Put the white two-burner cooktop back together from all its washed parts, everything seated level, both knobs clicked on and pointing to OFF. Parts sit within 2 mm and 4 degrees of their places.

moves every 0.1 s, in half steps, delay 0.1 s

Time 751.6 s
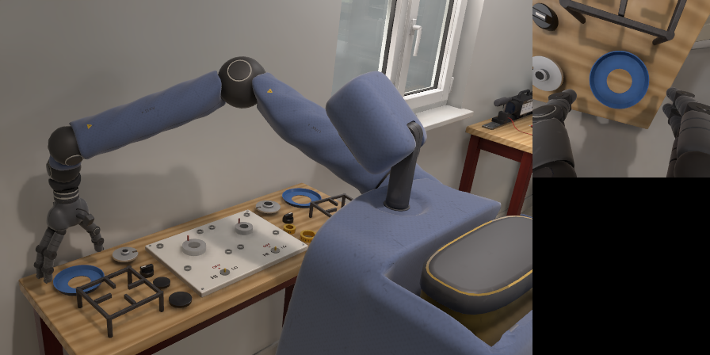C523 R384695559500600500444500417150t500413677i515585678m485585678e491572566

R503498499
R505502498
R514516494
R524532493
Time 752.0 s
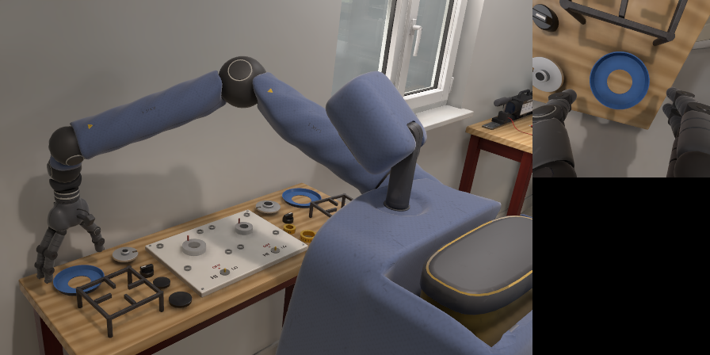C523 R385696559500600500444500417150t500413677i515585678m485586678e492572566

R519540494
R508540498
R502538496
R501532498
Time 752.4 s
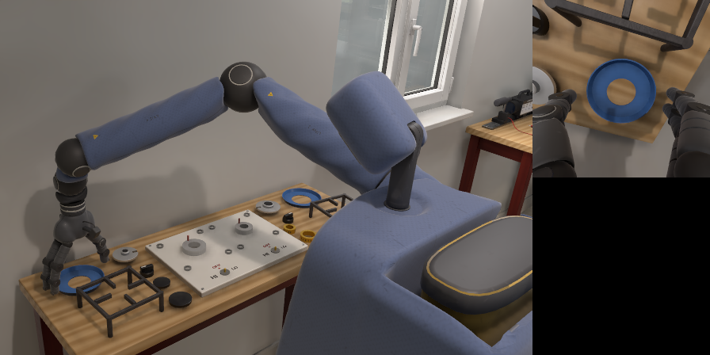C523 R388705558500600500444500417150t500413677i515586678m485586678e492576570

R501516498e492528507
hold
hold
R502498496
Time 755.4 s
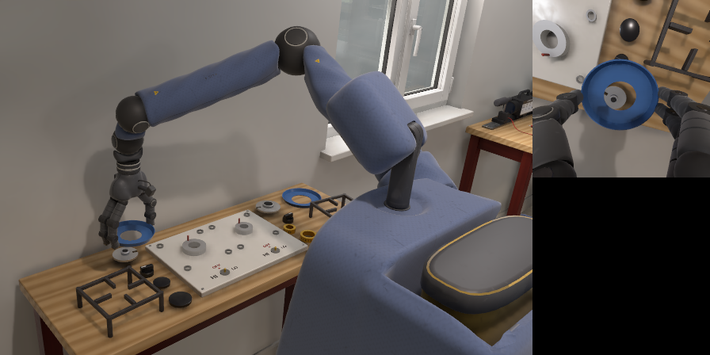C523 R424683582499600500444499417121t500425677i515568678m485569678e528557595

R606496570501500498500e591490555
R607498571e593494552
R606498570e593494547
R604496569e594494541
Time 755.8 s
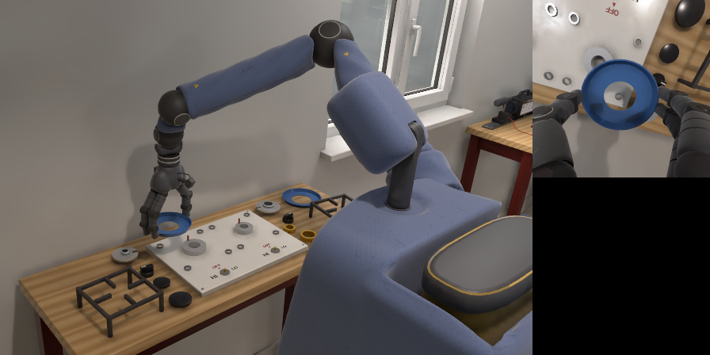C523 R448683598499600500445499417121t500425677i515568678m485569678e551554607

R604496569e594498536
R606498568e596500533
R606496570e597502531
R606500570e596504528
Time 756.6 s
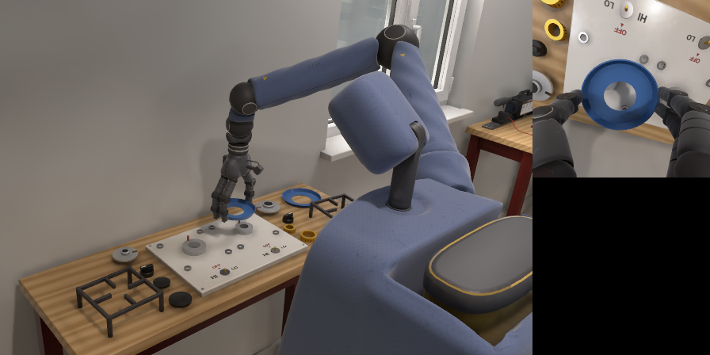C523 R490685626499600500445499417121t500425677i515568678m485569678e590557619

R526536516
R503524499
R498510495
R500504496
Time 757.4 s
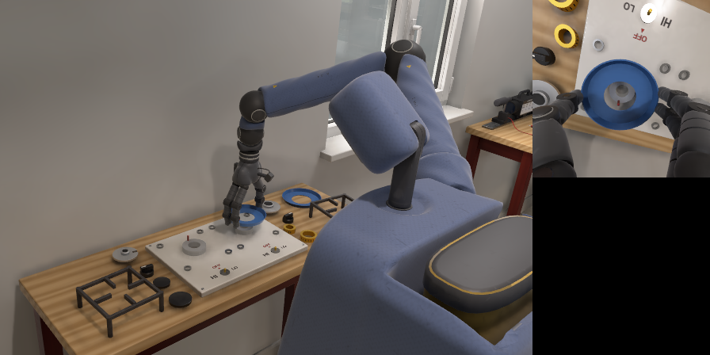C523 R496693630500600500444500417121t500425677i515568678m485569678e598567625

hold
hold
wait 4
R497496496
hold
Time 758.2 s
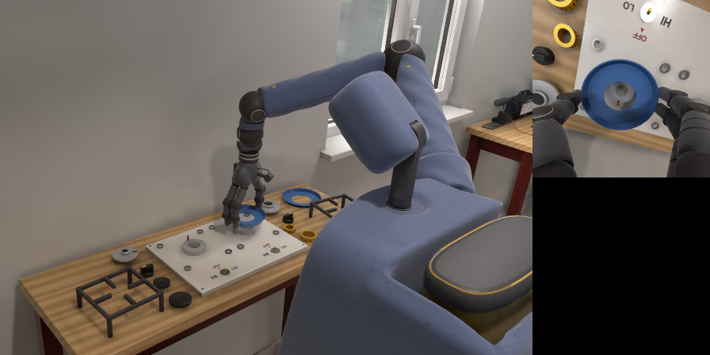C523 R496693630500600500444500417121t500425677i515568678m485569678e598567625

hold
hold
R499508493
R498522490
R498530492e492538516
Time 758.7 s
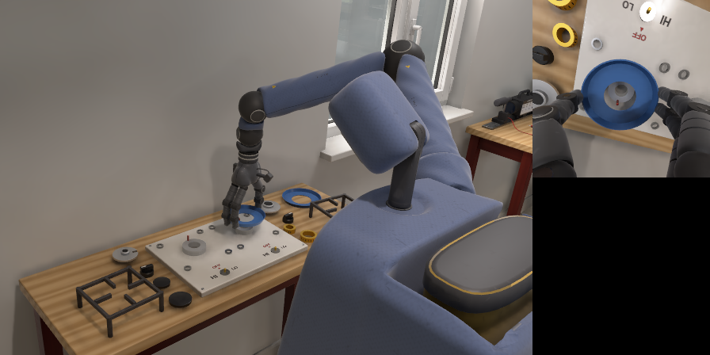C523 R495694629500600500444500417121t500425677i515568678m485569678e597567625

R499526497e500550521
R501524498e502542517
R501518498
R499512497
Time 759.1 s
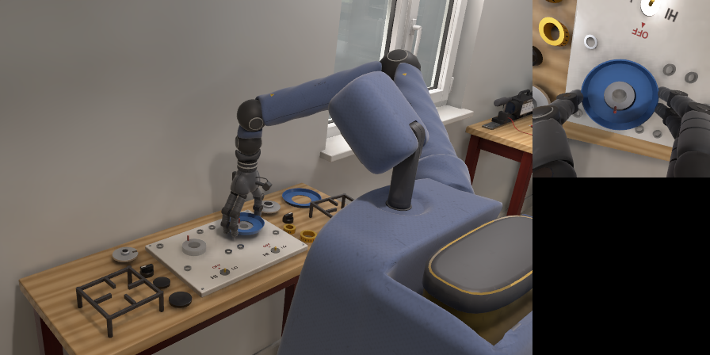C523 R495701629500600500445500417121t500425677i515568678m485569678e597575629

R500512496
R500508496
R499502497
hold
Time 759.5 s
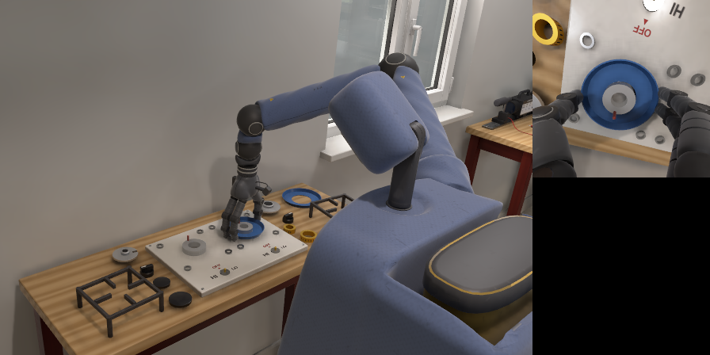C523 R495704629500600500445500417121t500425677i515568678m485569678e596577629

hold
R501498498t500512501i500490501m500489501
Rt500504500i500497500m500496500
R500498500t500499500i500501500m500501500
Rt500498500i500502500m500502500
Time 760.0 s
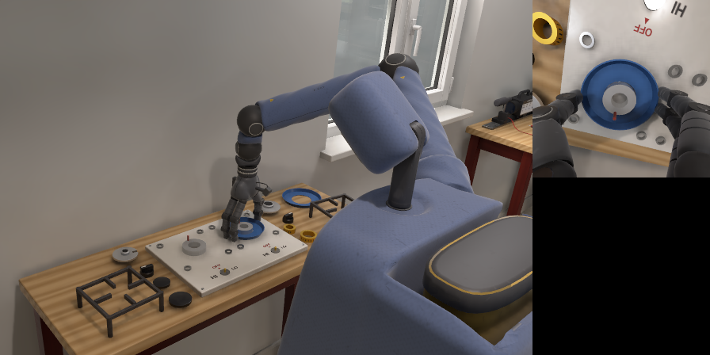C523 R495704629500600500445500417123t500424677i515569678m485569678e597577629

Rt500497500i500503500m500503500
R499492497t500497500i500504500m500504500
R503472499t500491500i500515500m500512500
R508450506t500490501i500518500m500514501
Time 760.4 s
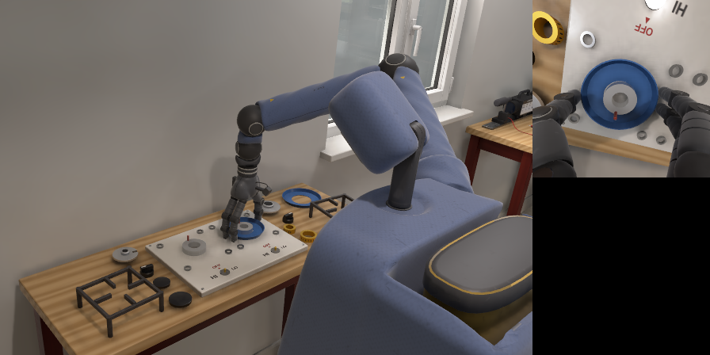C523 R495704629500600500445500417129t500421677i515572678m485572678e597577629

R529438536m500514500e536476492
R548440567t500494500i500506500e552478492
R566454594t500497499e564492495
R573474605501500498500e557504499
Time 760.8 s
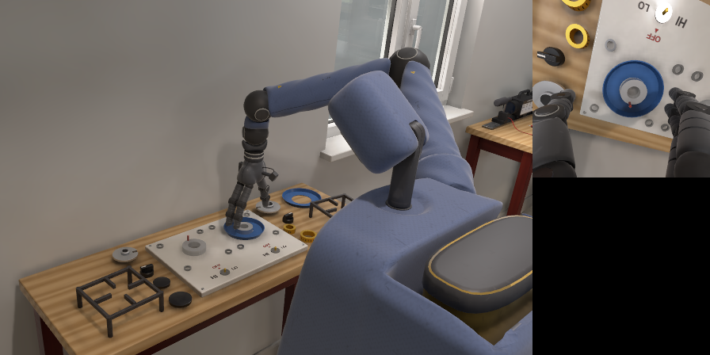C523 R501692637499600500445499417152t500410677i515590678m485590678e605572627

R576486608e552510500
R576492608501498498500e545512501
R577496607e538514502
R578498609e533516502
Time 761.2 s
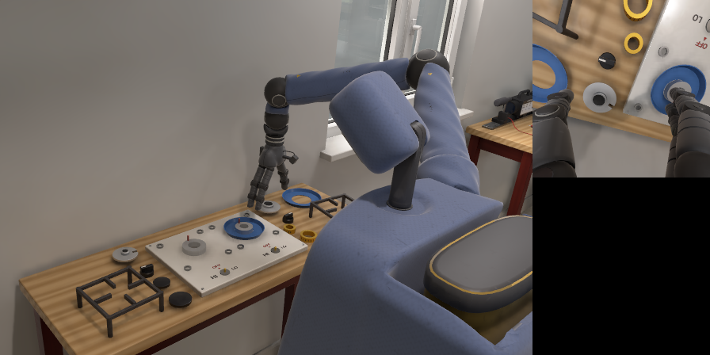C523 R519689664500600499445499416152t500408676i515591678m485590678e620574627

R577500607e523516503
R575502606e516516504
R573508602504498497500e505520507
R565518591e498524508
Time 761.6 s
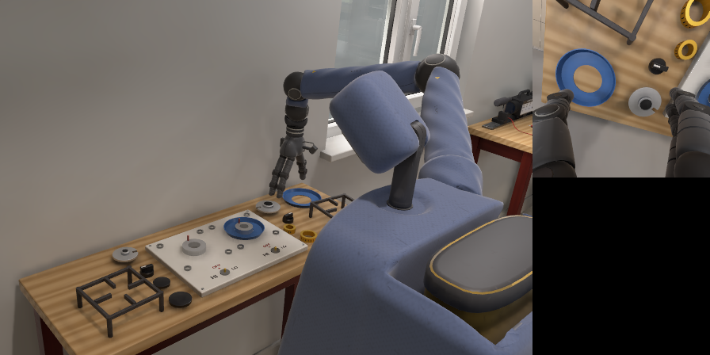C523 R536690687499600498446498416152t500408676i515591678m485590678e624577627

R542530561
R521536529e498536512
R505526507e502538513
R501512498e504530509
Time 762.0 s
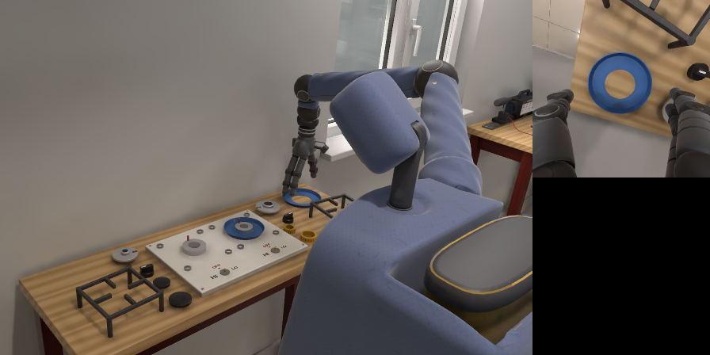C523 R544696699500600499446499416152t500408676i515591678m485590678e624581629

hold
R499498497
R499498497
hold
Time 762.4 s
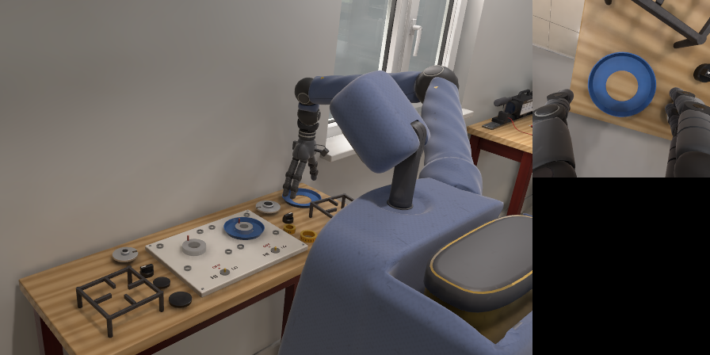C523 R545698699500600500446500416152t500408676i515591678m485590678e625584630

hold
hold
R502510492
R504524488
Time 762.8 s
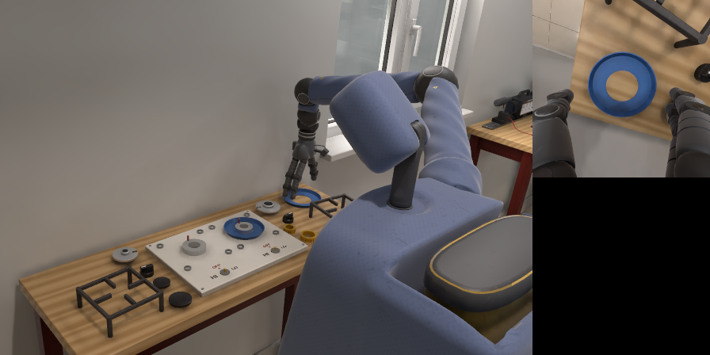C523 R545698699500600500446500416152t500408676i515591678m485590678e625584630

R504530493
R502530496
R499530497
R500528496
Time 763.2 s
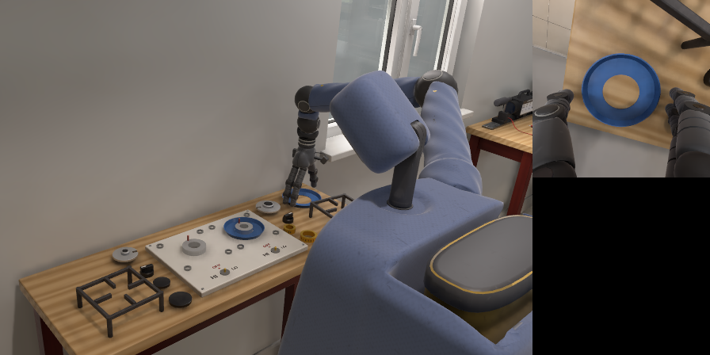C523 R545706698501600500446500416152t500408676i515591678m485590678e626587631

R500514496
R502502496
R502498496502500501500
hold
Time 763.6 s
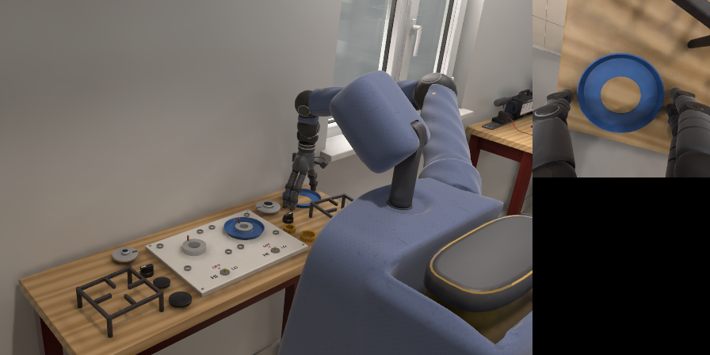C523 R545709698500600500446500416152t500408676i515591678m485591678e627590631

R499498497
Rt500505500i500495500m500496500
Rt500513500i500488500m500488500
Rt500513500i500488500
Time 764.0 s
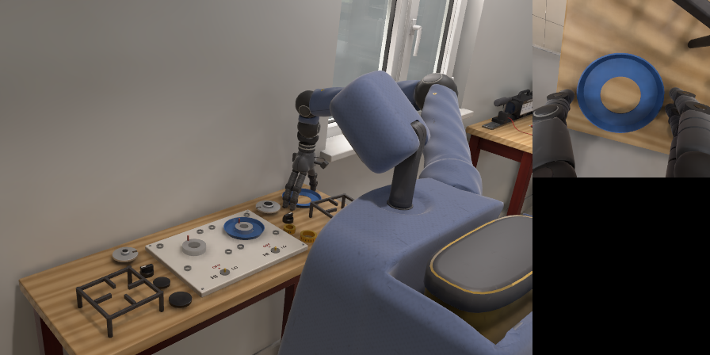C523 R545709698500600500446500416149t500414677i515586678m485586678e627590631

Rt500510500i500488500m500489500
Rt500499501i500488500m500488500
Rt500497501i500499501m500499501
Rt500505503i500497502m500498502
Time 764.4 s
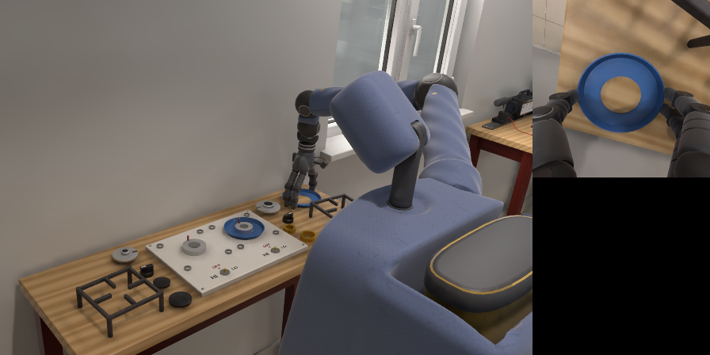C523 R545709698500600500446499416138t500416677i515577677m485577678e627590631

Rt500514503i500495502m500495502
Rt500517503i500490502m500490502
Rm500489502
R500498496t500515502i500487502m500486502
R500494496
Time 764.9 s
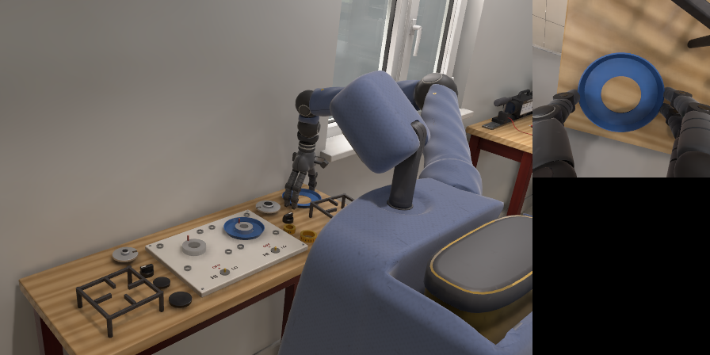C523 R545709698500600500446499416135t500420678i515577678m485578679e627590631

R500488496m500487502
R500468496e492486498
R495444493
R483418477
R467404460
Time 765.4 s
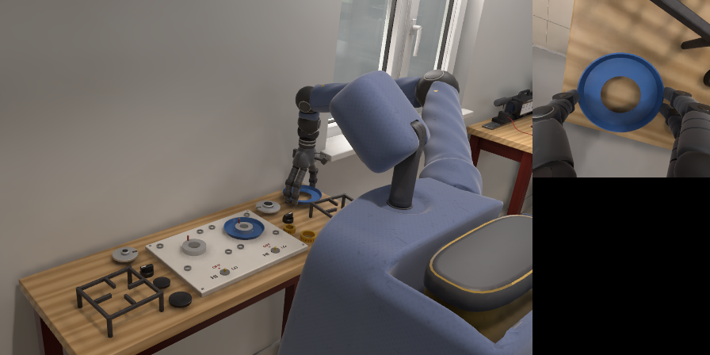C523 R545701697500600500446500416135t500420677i515577678m485577679e628584630

R448412436e481460490
R431432416e471462491
R421458406e465476497
R417478401e461488502
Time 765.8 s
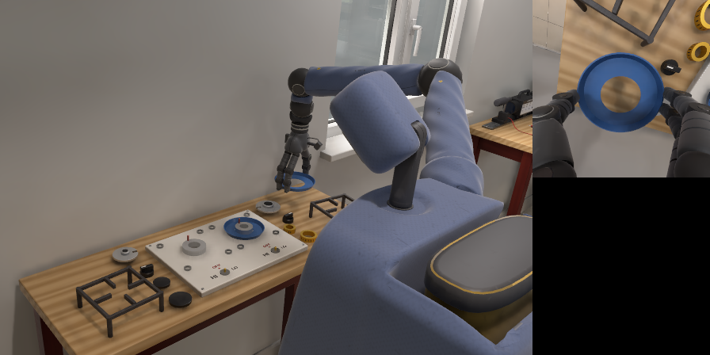C523 R534686685500600501446501416135t500420677i515577678m485577679e625577627

R415490396e455492503
R415496396e451494503
R416496399497500501500e446496503
R415498396e440496502
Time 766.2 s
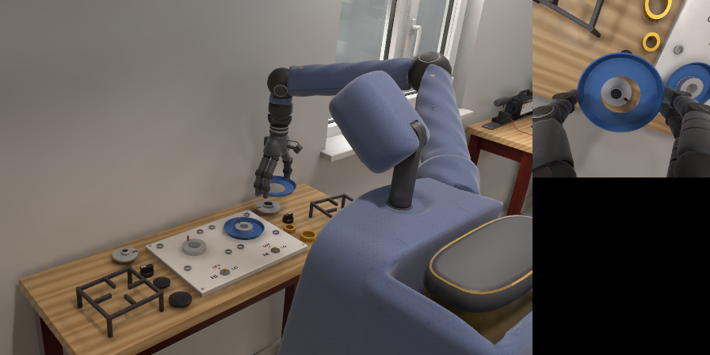C523 R516683664501600501446501416135t500420677i515577678m485577679e617574627

R415496396e438494501
R417496397e434496501
R417496397e428496498
R416496399e423496495
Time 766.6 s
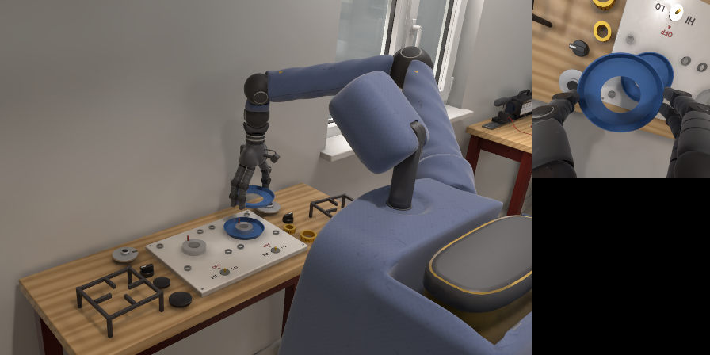C523 R496684640501600501446501416135t500420677i515577678m485577679e598571627

R416496399e422496493
R415498396e417498490
R415500396e414502488
R417502397e413504485
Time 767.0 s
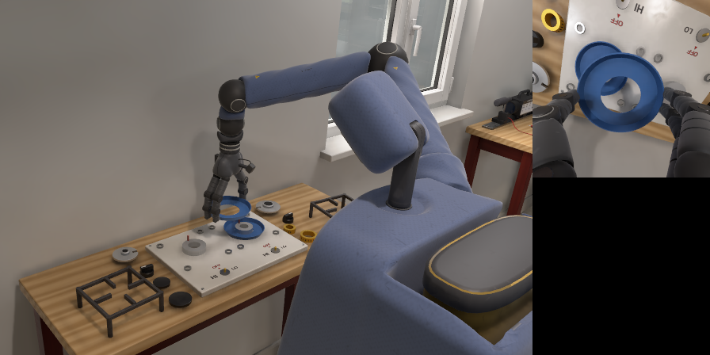C523 R480684621501600501446501416135t500420677i515577678m485577679e584569625

R424510405e415508484
R433518417e423514486
R455528444e446522494
R478534473e474524502
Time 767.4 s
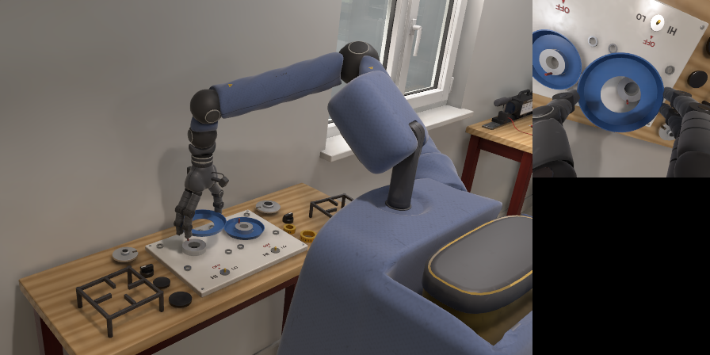C523 R461687600501600501446501416135t500420677i515577678m485577679e562570621

R495526488
R500512496499500502500
R501502498
R501500498
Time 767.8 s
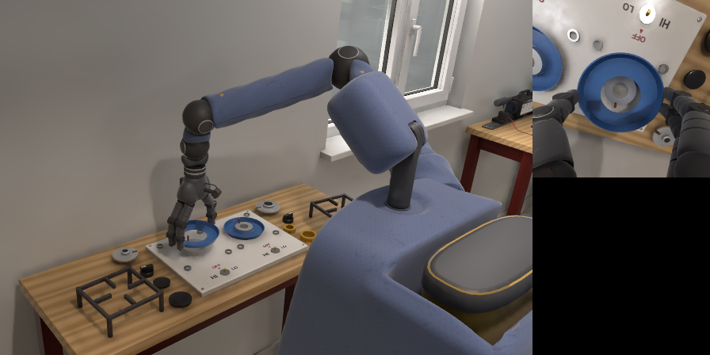C523 R460693598500600500446500416135t500420677i515577678m485577679e561573621

hold
R499498497
R499498497
hold
hold
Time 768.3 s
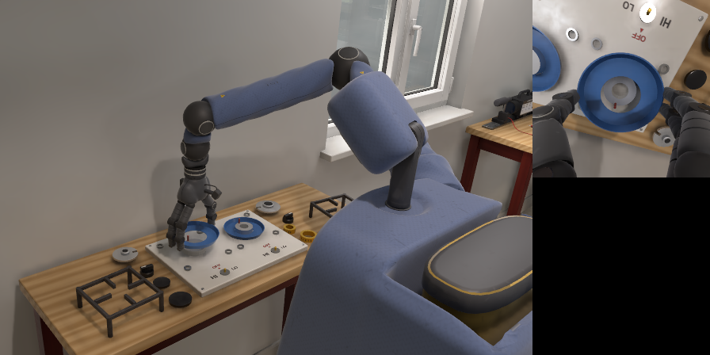C523 R460693598500600500446500416135t500420677i515577678m485577679e561573621

hold
R498506499
R497518501
R500528500
R501530498
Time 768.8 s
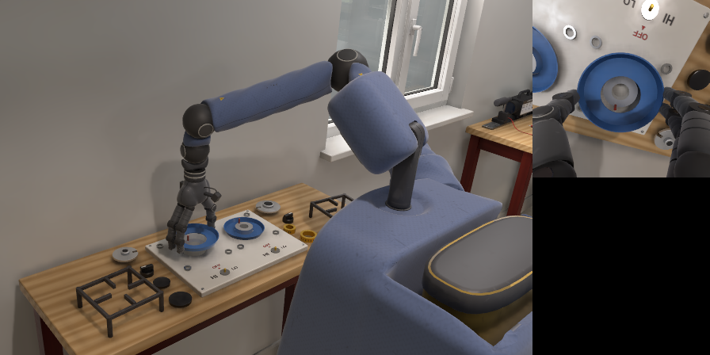C523 R459696598500600500446500416135t500420677i515577678m485577679e560575622

R501524498
R499518497
R500516496
R500514496
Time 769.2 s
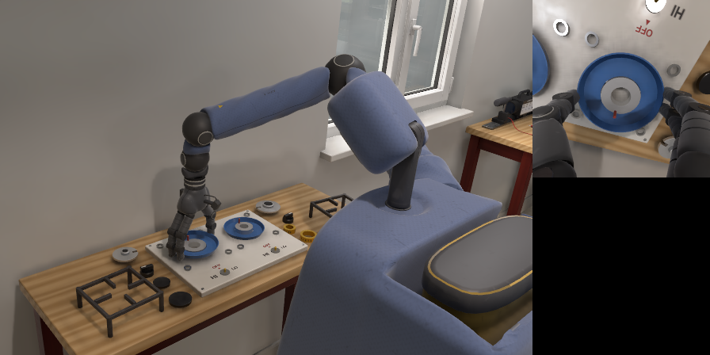C523 R459702598500600500446500416135t500420677i515577678m485577679e559579623

R501506498
R501502498
hold
hold
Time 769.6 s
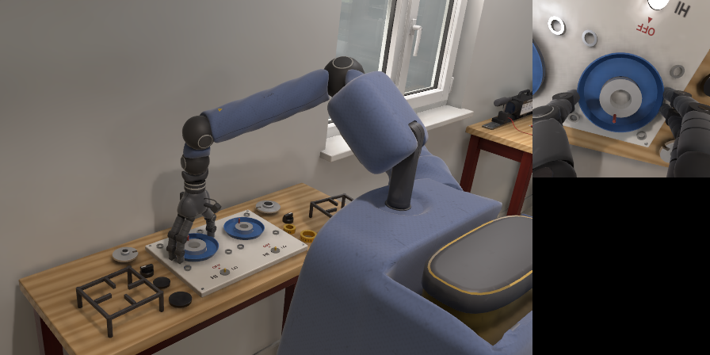C523 R460704598500600500446500416135t500420677i515577678m485577679e559580623

R499496497
hold
Rt500512502i500491501m500491501
R499498497t500504501i500497501m500497501
Rt500499500i500501500m500501500
R499498497t500498500i500502500m500502500
Rt500497500i500503500m500503500
Rt500496500i500504500m500504500
R501494498t500491500i500511500m500510500e501494498
R503474499
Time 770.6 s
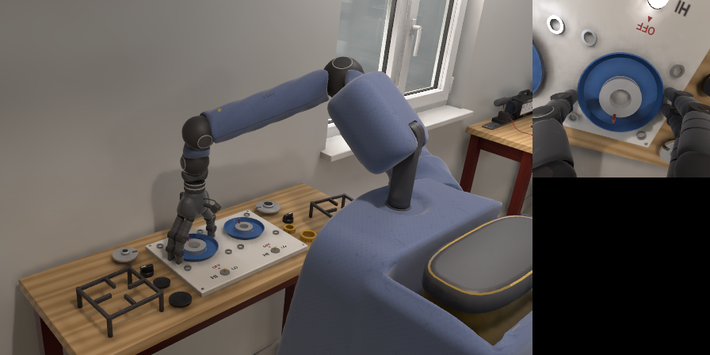C523 R459704598500600500446500416146t500414677i515582678m485583678e558580623

R504452505500496500500
R521436529500490500500m500501500
R542434557500482500500
R561446582500476500500e577470509
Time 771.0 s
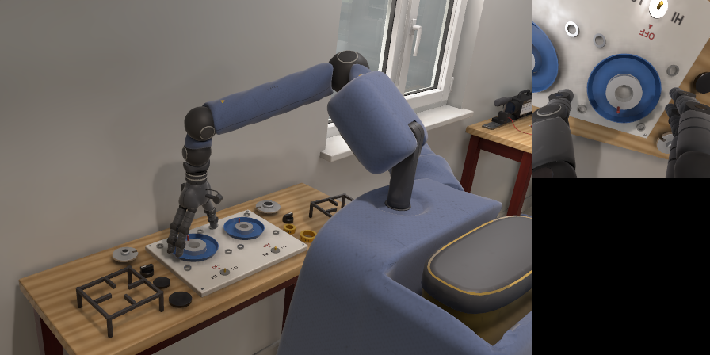C523 R461696601500600500449500414152t500408677i515590678m485590678e563575623

R571466597501472498500e580480511
R572482604501468498500e578492512
R570492603501468498500e573500512
R573496602503466499500e567502511
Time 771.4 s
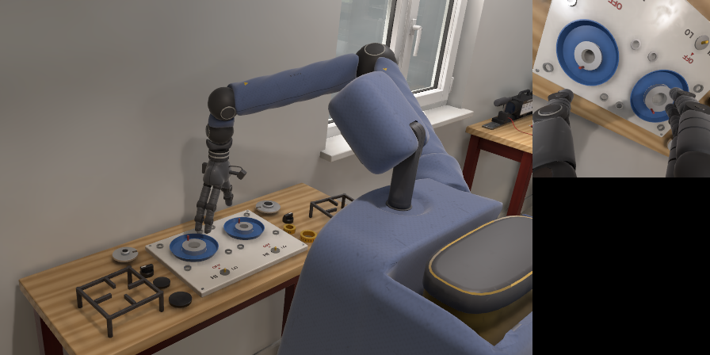C523 R476688621500600499468499405152t500407677i515590678m485590678e581570625

R573496600503466499500e563502509
R574496603503466499500e558502506
R574498603503466499500e552504505
R573500605503468499500e547506505
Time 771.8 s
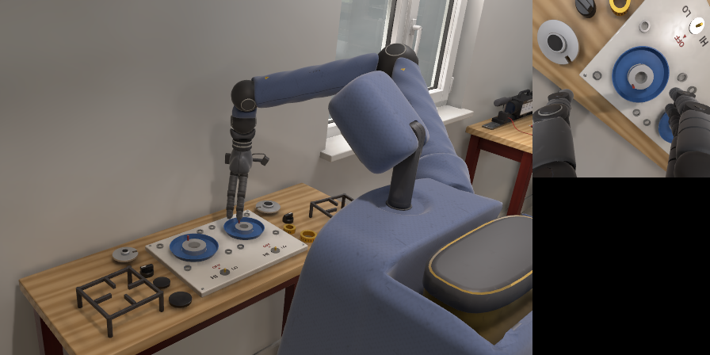C523 R492688644500600499493499400152t500407677i515590678m485590678e596570626

R573504602503472499500e538510505
R567510595503476499500e529512504
R560518584503480499500e523520508
R539528555503486499500e515538515
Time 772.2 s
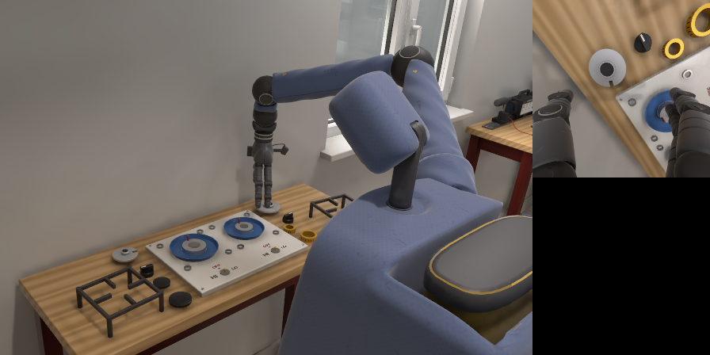C523 R510690669499600499517499401152t500407677i515590678m485590678e607572627

R521534525e508550520
R506526506e501538514
R498510499e496518507
R498502495e494508503
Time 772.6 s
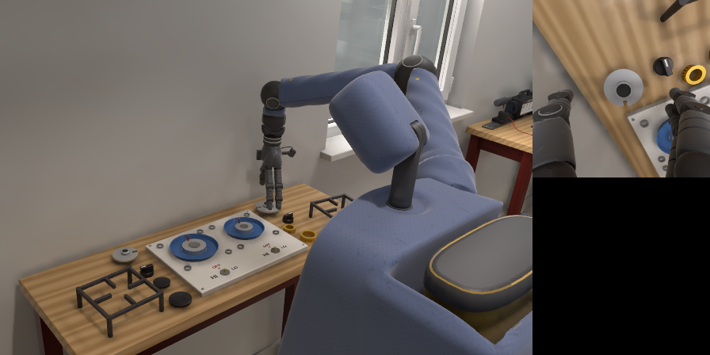C523 R514697675500600500522500402152t500407677i515590678m485590678e609578630

Re494508503
hold
R501498498
hold
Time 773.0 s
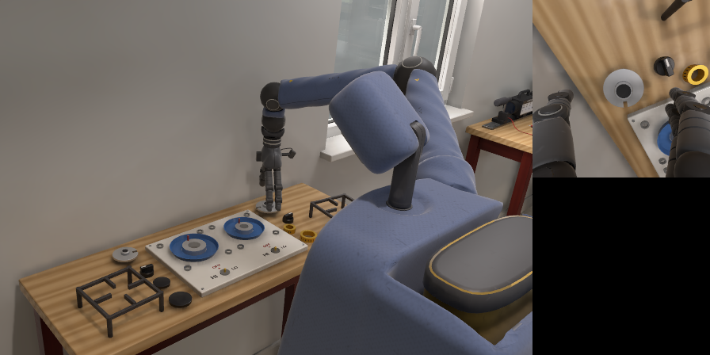C523 R514697675500600500521500402152t500407677i515590678m485590678e609579630

hold
R502510492t500505500i500496500m500496500
R506524489t500513500i500488500m500488500
R505532491i500488500m500489500
